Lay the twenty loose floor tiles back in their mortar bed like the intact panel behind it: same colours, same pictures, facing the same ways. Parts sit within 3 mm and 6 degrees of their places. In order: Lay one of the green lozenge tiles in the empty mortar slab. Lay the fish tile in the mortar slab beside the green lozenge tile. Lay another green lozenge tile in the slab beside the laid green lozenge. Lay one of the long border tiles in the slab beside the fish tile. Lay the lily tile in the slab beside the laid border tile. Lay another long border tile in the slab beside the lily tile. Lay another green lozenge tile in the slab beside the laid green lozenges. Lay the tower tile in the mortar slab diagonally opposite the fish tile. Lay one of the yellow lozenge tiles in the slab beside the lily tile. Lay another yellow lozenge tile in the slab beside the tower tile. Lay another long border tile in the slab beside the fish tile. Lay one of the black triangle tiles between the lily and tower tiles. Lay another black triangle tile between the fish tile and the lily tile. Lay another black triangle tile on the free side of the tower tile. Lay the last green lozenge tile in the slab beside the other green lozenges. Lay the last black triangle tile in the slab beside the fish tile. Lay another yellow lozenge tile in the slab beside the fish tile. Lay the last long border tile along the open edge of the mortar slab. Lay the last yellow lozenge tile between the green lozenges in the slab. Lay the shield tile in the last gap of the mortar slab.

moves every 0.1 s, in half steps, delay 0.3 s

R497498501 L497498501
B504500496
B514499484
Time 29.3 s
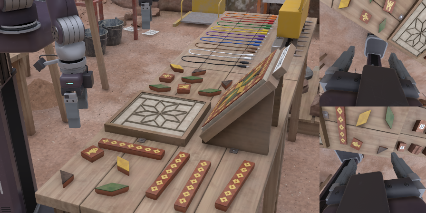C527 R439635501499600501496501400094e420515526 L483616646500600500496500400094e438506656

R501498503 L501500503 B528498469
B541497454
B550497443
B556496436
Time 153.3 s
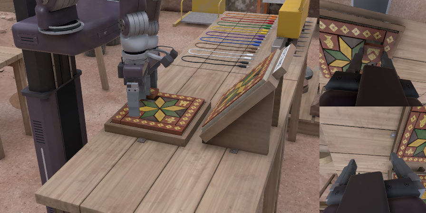C527 R477636515499600500513500599094e472509520 L484662596500600499539501592048e492537582

L499520502
L500522500
L499520502
L500514500
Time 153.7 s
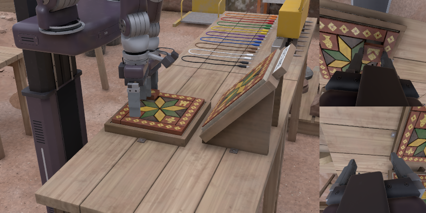C527 R477636515499600500513500599094e472509520 L485664596500600499539501592048e492539582

L499508502
L499502502498500499510
L499500502498500499506
hold
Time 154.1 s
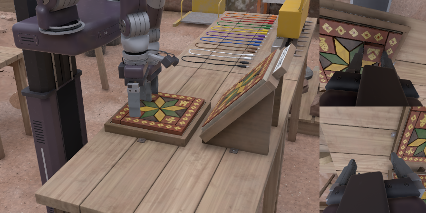C527 R477636515499600500513500599094e472509520 L485668595500600499539501592048e493544581

hold
L499498502
L499486502
L500474504
L509470510500496500500
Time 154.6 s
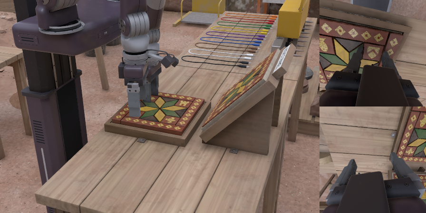C527 R477636515499600500513500599094e472509520 L485669595500600499539501592054e493544581

L520470519500492500540
L532456528500488500500
L541438532500484500500
L546418536502482501500
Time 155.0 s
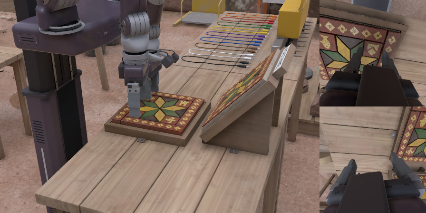C527 R477636515499600500513500599094e472509520 L486665596501600499538501592054e494540582

L549406539502482501500
L548408541501482498500
L544422540501482498500
L537450530502484501500
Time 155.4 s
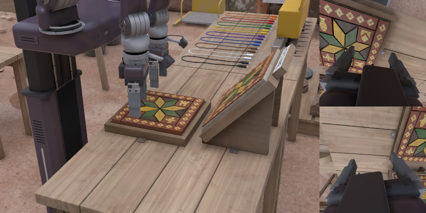C527 R477636515499600500513500599094e472509520 L494652602500600499528501596094e501527594

L528474522502490501500
L515490511503494499500
L505496504
hold
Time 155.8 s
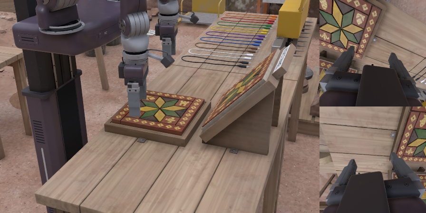C527 R477635515499600500513500599094e472509520 L503637610500600498516501599094e503510611

hold
hold
hold
hold
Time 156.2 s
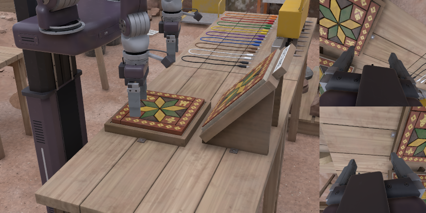C527 R477636515499600500513500599094e472509520 L506636611501600500514500599094e503509613

hold
hold
hold
hold
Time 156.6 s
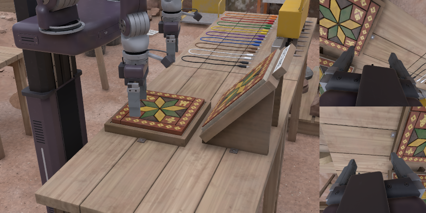C527 R477636515499600500513500599094e472509520 L506636611501600500514500599094e503509613

hold
hold
hold
hold
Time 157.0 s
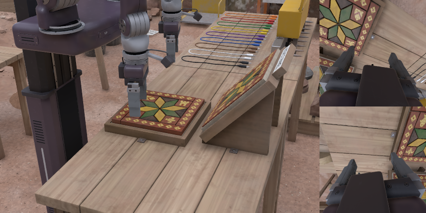C527 R477636515499600500513500599094e472509520 L506636611501600500514500599094e503509613

done
